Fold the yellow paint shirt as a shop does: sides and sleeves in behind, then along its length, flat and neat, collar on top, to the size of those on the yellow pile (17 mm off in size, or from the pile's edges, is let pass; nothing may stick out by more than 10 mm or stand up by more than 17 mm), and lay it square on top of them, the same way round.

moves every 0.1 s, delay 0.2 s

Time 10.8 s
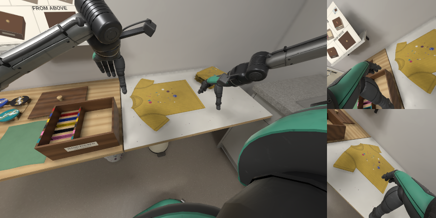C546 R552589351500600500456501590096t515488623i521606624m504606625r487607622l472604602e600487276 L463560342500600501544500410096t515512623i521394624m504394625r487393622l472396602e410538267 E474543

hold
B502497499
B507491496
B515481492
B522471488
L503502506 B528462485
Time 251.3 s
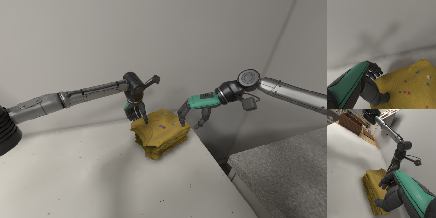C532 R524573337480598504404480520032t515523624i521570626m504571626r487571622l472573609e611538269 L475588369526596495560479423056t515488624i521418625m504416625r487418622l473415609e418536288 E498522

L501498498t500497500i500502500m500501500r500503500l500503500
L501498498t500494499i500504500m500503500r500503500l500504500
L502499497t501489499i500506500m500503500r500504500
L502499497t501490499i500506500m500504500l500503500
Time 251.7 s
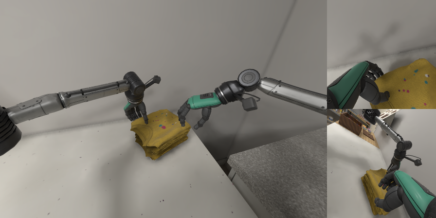C532 R524573337480598504404480520032t515523624i521570626m504571626r487571622l472573609e611538269 L476587368526596495560479423049t515484624i521421625m504419625r487422622l473420609e418536288 E498522

L502499497t501492499i500506500m500505500r500504500l500504500
Lt500494499i500505499m500505499r500505500l500505500
L501499498t500495499i500505499m500505499r500505500l500505500
L502499498t500495500i500504500m500504500r500504500l500504500
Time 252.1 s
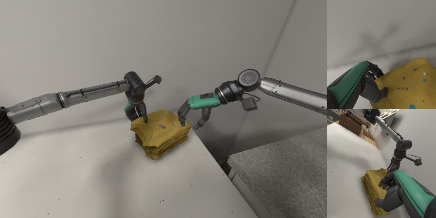C532 R524573337480598504404480520032t514523624i521570626m504571626r487571622l472573609e611538269 L476587367526596495560479423029t516471623i521430625m504425625r487428622l473426609e418536288 E498522

L502499497t500496500i500503500m500503500r500504500l500503500
L502499497t500496500i500503500m500503500r500504500l500503500
L501499498t500496499i500504499m500504500r500504500l500504500
L501499499t500496499r500504500
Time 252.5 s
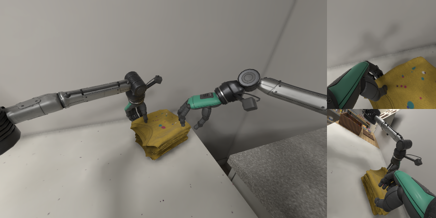C532 R524573337480598504404480520032t515523624i521570626m504571626r487571622l472573609e611538269 L477587366526596495560479423020t516467623i521434625m504429624r487432622l473431609e418536288 E498522

Lt500498499i500503500m500503500l500503500
Lt499500500i500501500
Lt499503501i500500501r500502499l500502500
Lt499503501
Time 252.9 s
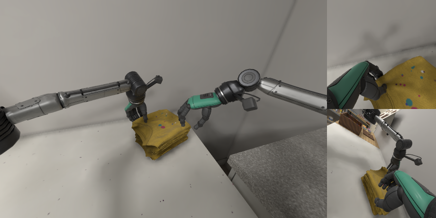C532 R524573337480598504404480520032t515523624i521570626m504571626r487571622l472573609e611538269 L477587366526596495560479423016t516466623i521437625m504434624r487437621l472436609e418535288 E498522

Lt499503501i500499500r500502500
Li500499500r500502500l500501500
Lt500502501m500500501
Lt500501500
L501500499t500496499i500503500m500501500
Lt501493498i500504499m500502499l500501500
L501500498t501492498i500505499m500503499
Lt500493498r500501500
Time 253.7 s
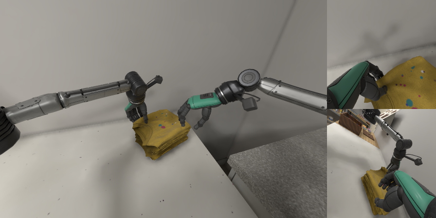C532 R524573337480598504404480520032t515523624i521570626m504571626r487571622l472573609e611538269 L477587366526596495560479423016t515467623i521437625m504434625r487439622l472437609e418536288 E498522

L501499499t500495499
L501499499m500501500r500502500l500501500
Lt500496499i500503499m500502500
Lr500502500l500501500
